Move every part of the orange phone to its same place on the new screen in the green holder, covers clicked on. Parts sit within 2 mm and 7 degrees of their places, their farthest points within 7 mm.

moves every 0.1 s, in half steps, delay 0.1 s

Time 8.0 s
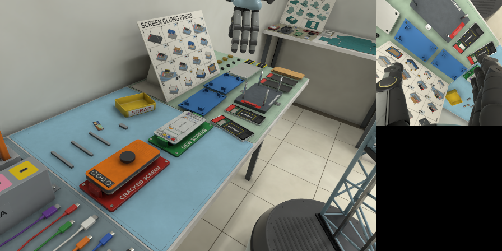C534 R550559490500600500509500400152t500408676i530590678m500590678r470590678e586383469

hold
Ri500503499r500503499
Ri500513494r500513494
Ri500520490r500520490
Ri500527483r500527483
Ri500521485r500521485
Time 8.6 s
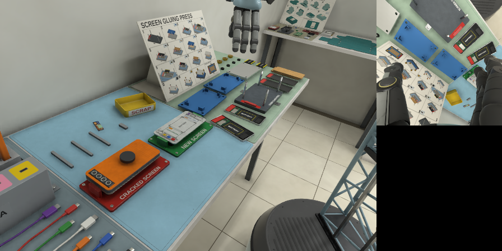C534 R550559490500600500509500400152t500407676i530610668m500590678r470610668e586383469

Ri500513489r500513489
Ri500507494r500507494
hold
hold
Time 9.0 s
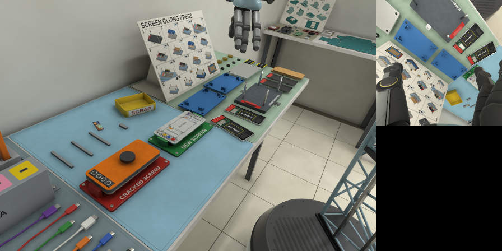C534 R550559489500600500509500400152t500407676i530625657m500590678r470625657e586383469

R499502496t500504500m500497500
R493504490500498500500t500507500m500493500
R483508475500494500500t500510500m500490500
R471512458500490500500t500510499m500490499
R460516438500488500500t500509499m500490499
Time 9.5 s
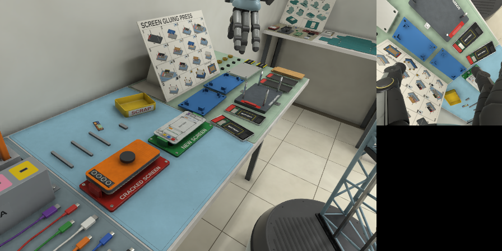C534 R547561486500600500512500401141t500416676i530625657m500581679r470625657e583384467

R449520423500484500500t500508500m500490500
R442524413500482500500t500507500m500490500
R439528410500480500500t500507500m500490500
R442532410500480500500t500507500m500489500
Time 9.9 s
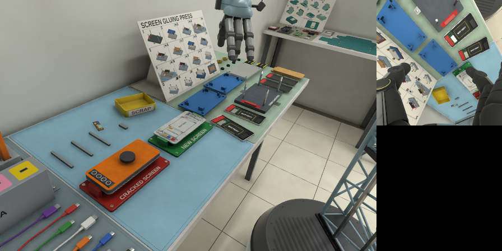C534 R537565470500600500523500403119t500426676i530625657m500568678r470625657e572388456

R442534410500482500500t500507500m500489500
R442536410500482500500t500508500m500489500
R441536412499482501500t500508500m500489500
R442538413499480501500t500509499m500489497
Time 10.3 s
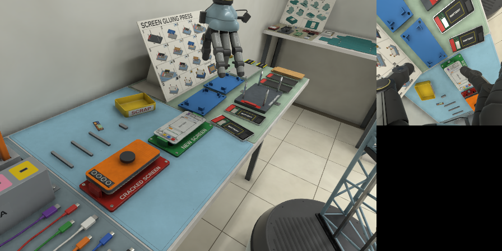C534 R524573451501600500537500407097t500434676i530625657m500554678r470625657e561396445

R442538413499480501500t500509500m500488492e452540434
R441538412501482501500t500509500m500489488e454542430
R442540410501482501500t500509500m500490486e458544437
R442538410500482500500t500509499m500496492e462546441
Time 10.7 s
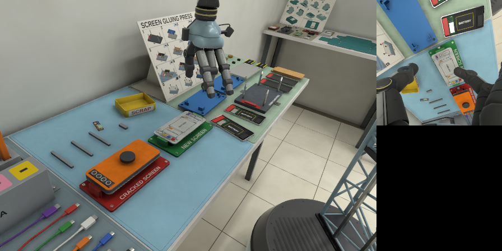C534 R512581432501600500549500413071t500444676i530625657m500538668r470625657e551405431

R442538413499482501500t500510495m500497495e465546441
R441536412499480501500t500511490
R442534410500480500500t500511486
R444530412500482500500t500508488
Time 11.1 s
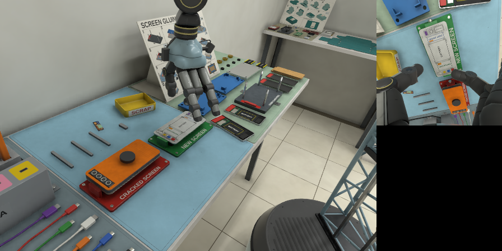C534 R500589414501600499561499421054t500457669i530625657m500534661r470625657e544415419

R444528412499482501500t500503493
R442526413500480503500t500501496
R441524412500480503500t500501498
R441518409499482501500t500499504i500499501m500496499r500499501
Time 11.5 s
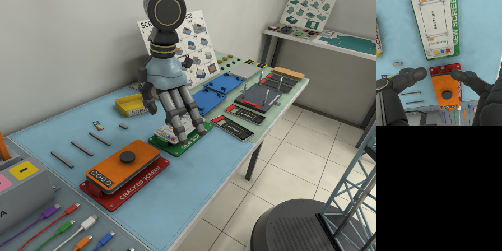C534 R488595395501600500571499430047t500463658i530625657m500534660r470625657e540425409

R442514413500482500500t500503503i500494505m500491497r500494505
R447508423500484500500t500500501i500500501m500499499r500500501
R455504431499486501500t500501497m500503501e494532458
R468502452500490503500e497522469
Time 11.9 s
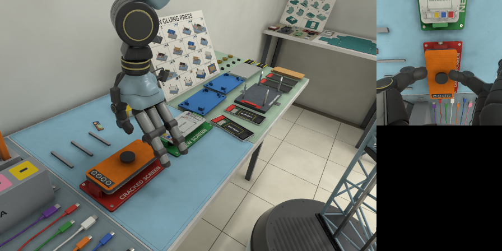C534 R476597378502600500579498439042t500464660i530622659m500529659r470622659e537435400

R481500471500494503500m500503501e498512482
R491500489i500501499r500501499e500504494
hold
hold
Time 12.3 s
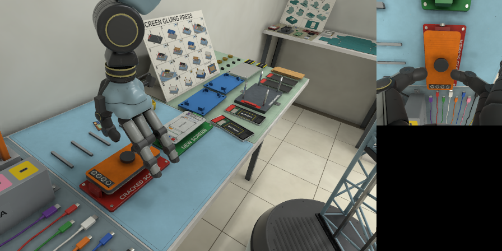C534 R472597372501600500582499442045t500464658i530624657m500533660r470624657e537436397

R503500500
R504504499500498500500
R506510497
R506522494500496500500
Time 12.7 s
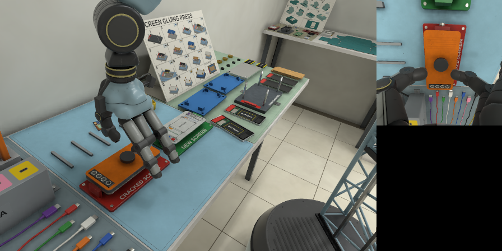C534 R473598372501600500582499443046t500464658i530624657m500533660r470624657e537437397

R504532496
R503534497
R501532499
R503524500
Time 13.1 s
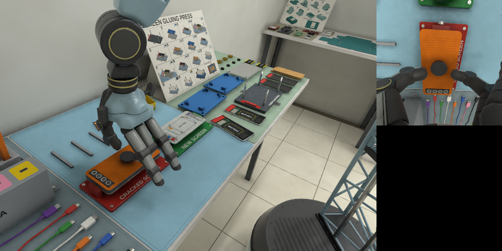C534 R474605371501600500583499444046t500464658i530624657m500533660r470624657e536442396

R501516501
R499508501
R499506501
hold
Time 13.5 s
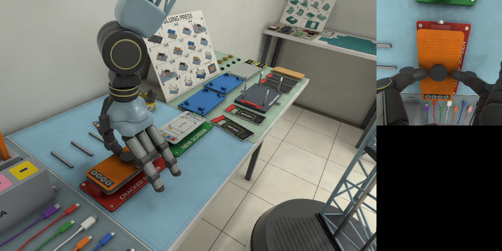C534 R473607371501600500583499444046t500464658i530624657m500533660r470624657e536445396

hold
Rm500499500
Rt500503500m500495500
hold
Rt500503500m500495500
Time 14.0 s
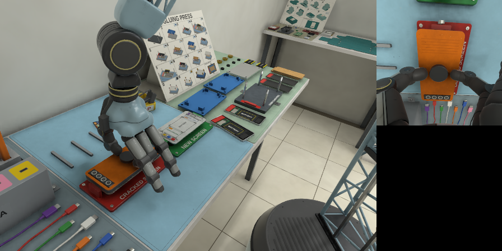C534 R473607371500600500583499444041t500466658i530624657m500530660r470624657e536445396

Rt500506500m500496500
Rm500496500
Rm500500501
Rt500500499i500499501m500497499r500499501
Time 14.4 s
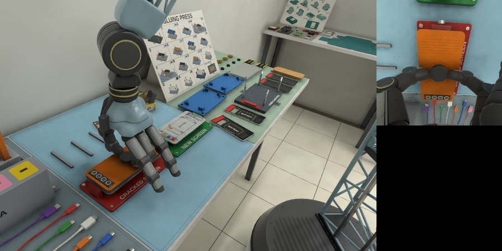C534 R473607371500600500583499444035t500470658i530624657m500528660r470624657e536445396

Rt500502498i500495505m500492497r500495505
Rt500505497i500493506m500489495r500493506
Rt500505498i500493506m500490496r500493506
Rt500507498i500492506m500489496r500492506
R500500500i500492506r500492506
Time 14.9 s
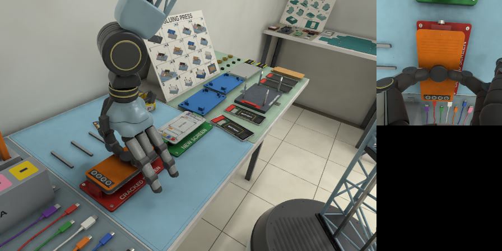C534 R473608371501600500583499444033t500469657i530618663m500526659r470618663e536445396

Ri500492506r500492506
Ri500492505r500492505
Ri500492505r500492505
R500498500
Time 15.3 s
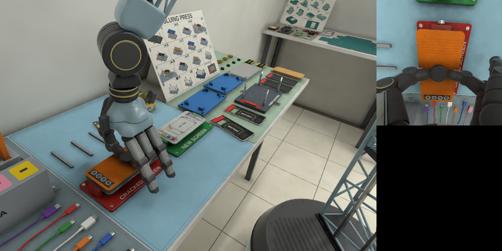C534 R473608371500600500583500444033t500470657i530607670m500526659r470607670e536445396

R500494500i500494503r500494503
R500486500
R500478500i500496502r500496502
R496468504i500496502r500496502
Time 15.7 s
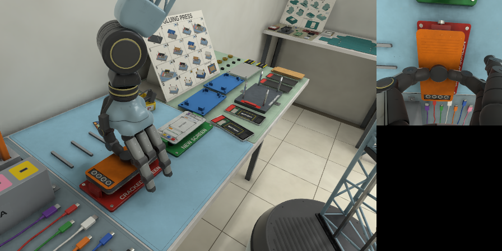C534 R473606371500600500583499444033t500470657i530600674m500526659r470600674e536442397

R487462510499500499500
R471468522
R457480533497500497500i500497501r500497501
R440492548499500496500
